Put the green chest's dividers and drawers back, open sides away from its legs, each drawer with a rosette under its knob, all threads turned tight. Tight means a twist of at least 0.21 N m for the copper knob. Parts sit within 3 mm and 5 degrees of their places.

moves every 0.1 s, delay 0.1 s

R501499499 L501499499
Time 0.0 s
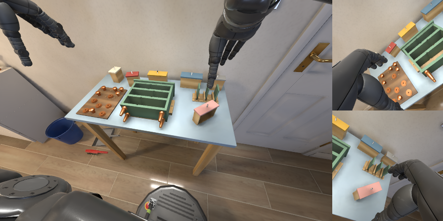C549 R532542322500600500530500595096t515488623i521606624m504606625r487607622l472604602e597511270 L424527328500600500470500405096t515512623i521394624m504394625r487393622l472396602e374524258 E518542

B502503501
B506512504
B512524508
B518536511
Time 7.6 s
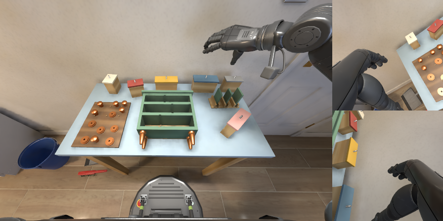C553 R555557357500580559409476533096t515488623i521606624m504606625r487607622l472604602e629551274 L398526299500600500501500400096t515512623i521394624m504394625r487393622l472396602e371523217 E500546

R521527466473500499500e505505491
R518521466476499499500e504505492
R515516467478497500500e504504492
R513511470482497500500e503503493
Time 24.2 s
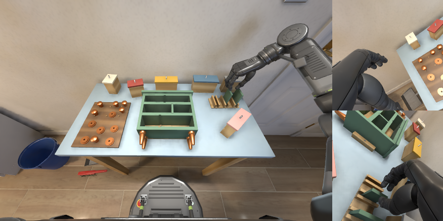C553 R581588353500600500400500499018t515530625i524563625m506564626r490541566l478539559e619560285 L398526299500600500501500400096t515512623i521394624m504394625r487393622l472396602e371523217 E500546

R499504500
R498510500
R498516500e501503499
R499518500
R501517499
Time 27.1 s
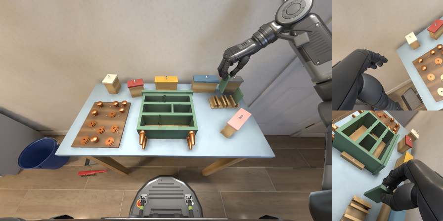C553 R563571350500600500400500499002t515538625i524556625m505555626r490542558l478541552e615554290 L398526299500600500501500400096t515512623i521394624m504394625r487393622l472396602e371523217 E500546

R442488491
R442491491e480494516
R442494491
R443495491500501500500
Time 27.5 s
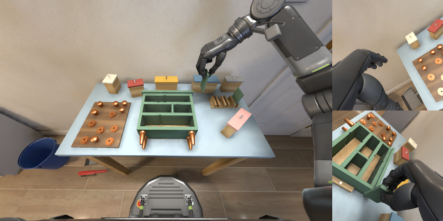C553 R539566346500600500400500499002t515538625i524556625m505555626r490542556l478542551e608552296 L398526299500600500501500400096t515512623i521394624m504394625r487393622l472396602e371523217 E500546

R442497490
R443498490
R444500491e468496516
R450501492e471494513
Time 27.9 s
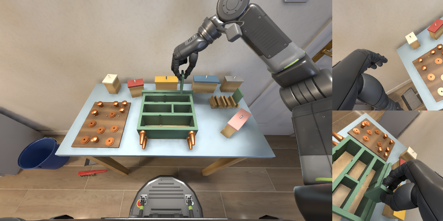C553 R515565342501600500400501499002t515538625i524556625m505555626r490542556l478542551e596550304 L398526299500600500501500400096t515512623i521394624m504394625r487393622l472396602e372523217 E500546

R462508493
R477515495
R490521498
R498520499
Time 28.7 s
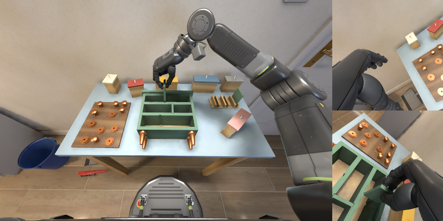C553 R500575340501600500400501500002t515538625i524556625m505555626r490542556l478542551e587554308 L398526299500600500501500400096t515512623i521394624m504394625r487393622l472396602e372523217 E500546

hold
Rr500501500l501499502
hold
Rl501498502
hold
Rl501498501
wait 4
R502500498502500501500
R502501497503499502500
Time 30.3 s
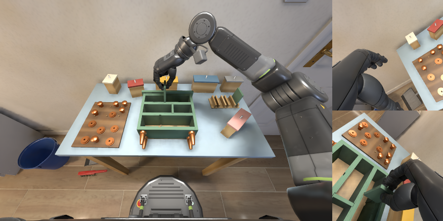C553 R500576340499600502400499499002t515538625i524556625m505555626r490543556l479539553e588555307 L398526299500600500501500400096t515512623i521394624m504394625r487393622l472396602e372523217 E500546

R501503499
R501501499
hold
hold
R501509499
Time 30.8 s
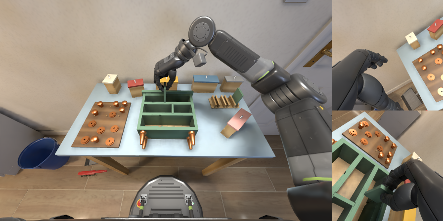C553 R500578340499600502400499499002t515538625i524556625m505555626r490543556l479539553e589556307 L398526299500600500501500400096t515512623i521394624m504394625r487393622l472396602e372523217 E500546

R501519499
R501528499
R501530500
R501530500e504514496
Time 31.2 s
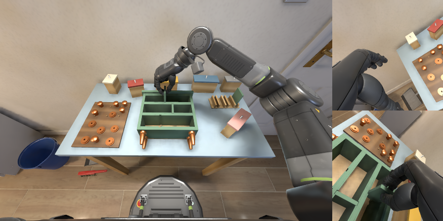C553 R500585340499600502400499499002t515538625i524556625m505555626r490543556l479539553e589560306 L398526299500600500501500400096t515512623i521394624m504394625r487393622l472396602e372523217 E500546

R501527499e504512496
R501520499e503509497
R501513499
hold
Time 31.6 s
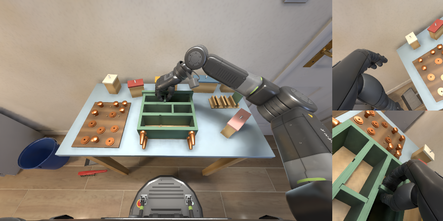C553 R500596340499600502400499499002t515538625i524556625m505555626r490543556l479539553e591565305 L398526299500600500501500400096t515512623i521394624m504394625r487393622l472396602e372523217 E500546

R501501499
hold
hold
Rt501511496i499495498m500494497l500499501
Rt499500500i500499500m500499500l500500501
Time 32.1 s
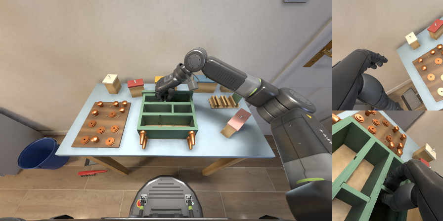C553 R500598340499600502400499499002t515538625i524556625m506555626r490543556l479539553e591566305 L398526299500600500501500400096t515512623i521394624m504394625r487393622l472396602e372523217 E500546

Rt500499500i500501500m500501500l500501500
Rt500499500i500502500m500502500l500501500
Rt500499500i500502500m500502500
R501498500t500498500i500503500m500503500
R501491499t500494500i500506500m500506500r500498503l501500502
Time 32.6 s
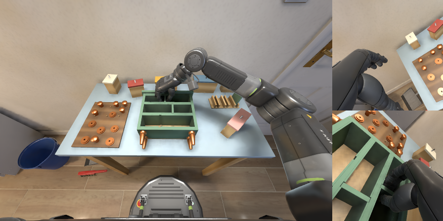C553 R500598340499600502400499499008t514535625i524558625m506558626r490543556l478539553e591566305 L398526299500600500501500400096t515512623i521394624m504394625r487393622l472396602e372523217 E500546

R501482499i500504500r500499503l500500503
R502470499m500503499r500498506
R504462500t501499499r500500504l500500503
R511465501r500500504l501500502
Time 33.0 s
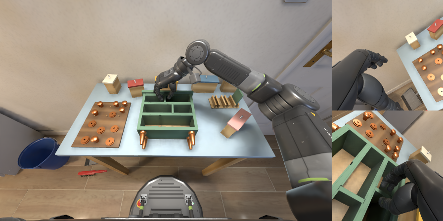C553 R501589340499600503400499499018t514530625i524563625m506563625r490541561l478539556e590563305 L398526299500600500501500400096t515512623i521394624m504394625r487393622l472396602e372523217 E500546

R521475502m501500500r500500502l501500502
R535486504r500500502
R547494506r500500502l501500501e528497486
R555499506499500500500e532499482
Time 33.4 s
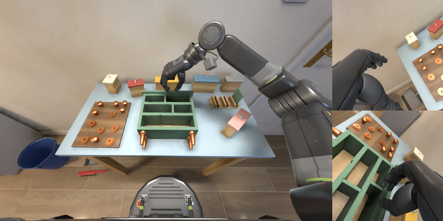C553 R511580341499600503400499499018t515530624i524563625m507563625r490541564l479539559e595558304 L398526299500600500501500400096t515512623i521394624m504394625r487393622l472396602e372523217 E500546

R558499507r500499501l500500501e532499480
R558499507r500499501
R559499507
R559500507
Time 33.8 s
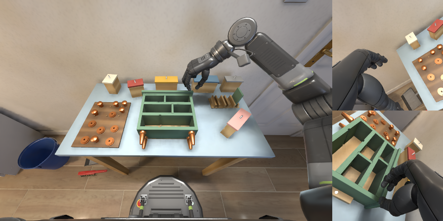C553 R534580345498600502400499499018t515530624i524563625m507563625r490540566l478539560e607558296 L398526299500600500501500400096t515512623i521394624m504394625r487393622l472396602e371523217 E500546

R559500507499501499500
R558499507
R559499507e515495486
R559500507e513494487
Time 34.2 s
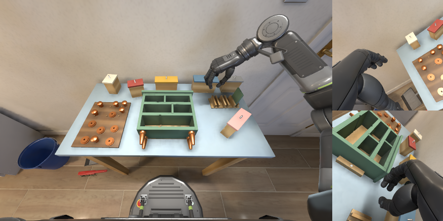C553 R557580348499600501400499500018t515530624i524563625m507563625r490540566l478539560e616559289 L398526299500600500501500400096t515512623i521394624m504394625r487393622l472396602e371523217 E500546

R559500507e510494490
R557499507499500499500e506495493
R555500507e503495497
R545505506e501497499
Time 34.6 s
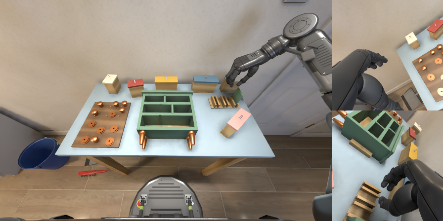C553 R581580352499600500400499500018t515530624i524563625m507563625r490540566l478539560e620557285 L398526299500600500501500400096t515512623i521394624m504394625r487393622l472396602e371523218 E500546

R533511504
R518516502
R508518501
R502512500
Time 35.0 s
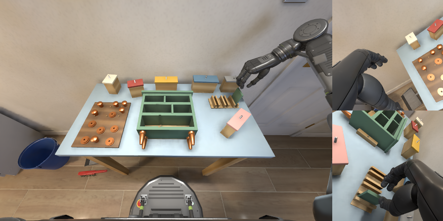C553 R593586353500600500400500499018t515530624i524563625m507563625r490540566l478539560e621557284 L398526299500600500501500400096t515512623i521394624m504394625r487393622l472396602e371523217 E500546

hold
hold
hold
R499504500
R499510501500499500500
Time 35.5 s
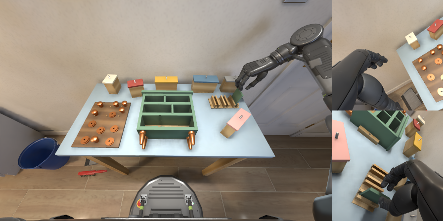C553 R593588353500600500400500500018t515530624i524563625m507563625r490540566l478539560e621558284 L398526299500600500501500400096t515512623i521394624m504394625r487393622l472396602e371523217 E500546

R499516501500498500500
R499518501
R499517500
R500513499
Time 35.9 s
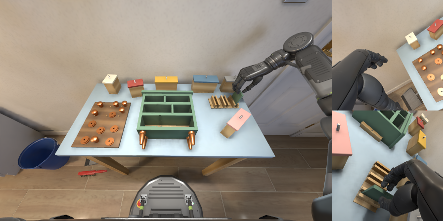C553 R593595354500600500400500498018t515530624i524563625m507563625r490540566l478539560e620561284 L398526299500600500501500400096t515512623i521394624m504394625r487393622l472396602e371523217 E500546

R500507499
hold
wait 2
Rt500504500i500495500m500495500
hold
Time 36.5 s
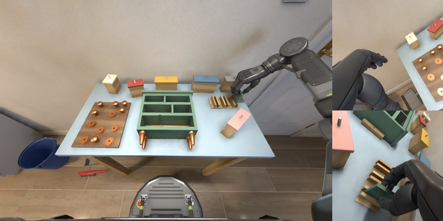C553 R593598354500600500400500498018t515530624i524563625m507563625r490540566l478539560e621562283 L398526299500600500501500400096t515512623i521394624m504394625r487393622l472396602e371523217 E500546

Ri500494500m500495500
Rt500503501i500494500m500495500
Rt500503501i500494500m500495500
Rt500504500i499494500m500495500
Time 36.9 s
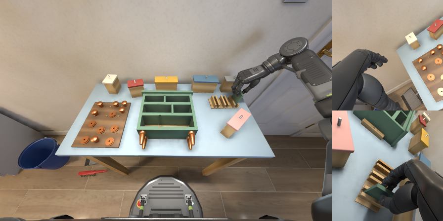C553 R593598354500600500400500498008t515534624i524556626m507557625r490540566l478539560e621562283 L398526299500600500501500400096t515512623i521394624m504394625r487393622l472396602e371523217 E500546

Rt500502499i499498499m500499499
Rt501511497i498495498m499497498r500500499l501500499
Rt502519493i498491495m499493496r500500497l501500497
Rt503525490i498491495m499491495
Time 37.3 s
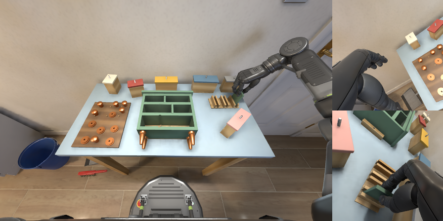C553 R593598354500600500400500498005t515534625i524552626m507554625r490540566l479539560e621562283 L398526299500600500501500400096t515512623i521394624m504394625r487393622l472396602e371523217 E500546

R501495499i497490495m499492496r500500497l501500497
R501486499t502523491i497488495m499490496r500500497l501500498
R499474499t502522492i497486495l500500498
R497464499r500500497l500500498e499483505
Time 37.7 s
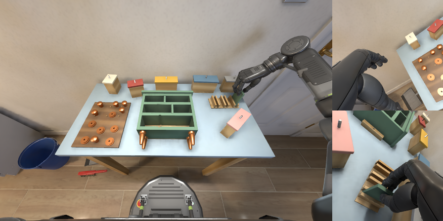C553 R593595354500600500400500498003t515537624i524554626m506555625r490540562l479539556e621562283 L398526299500600500501500400096t515512623i521394624m504394625r487393622l472396602e371523217 E500546

R492460496
R483464492i496488495m499489494r500501497l500501498
R471470487
R460474483
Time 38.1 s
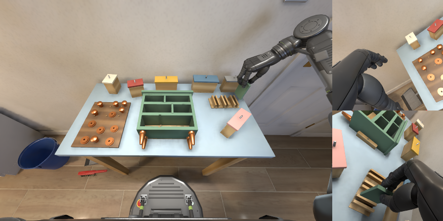C553 R590581352500600500400500498002t515536625i525553626m506554626r490540559l479540554e621556284 L398526299500600500501500400096t515512623i521394624m504394625r487393622l472396602e371523217 E500546

R454479480t503523491m500490495r500501498l500501498
R449483477
R448487477e499497501
R448490477499501501500r499502499l500501499
